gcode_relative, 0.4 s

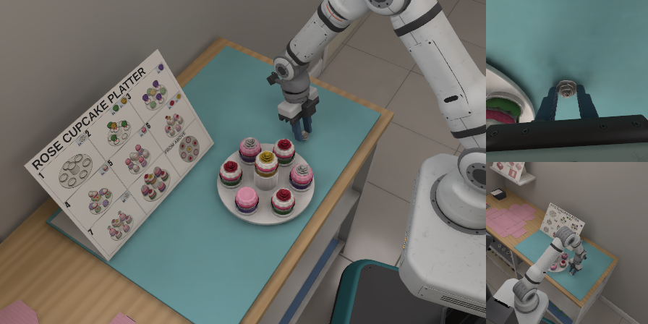R 473 -164 31, -24 10 -96, -41 -91 0, 29. Camera 325 736 1096, 20 -56 -80, -95 -32 -1

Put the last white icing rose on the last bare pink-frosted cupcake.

G91 G1 X0.9 Y9.8 Z43.9 A0.0 B0.0 C0.0 S25.3
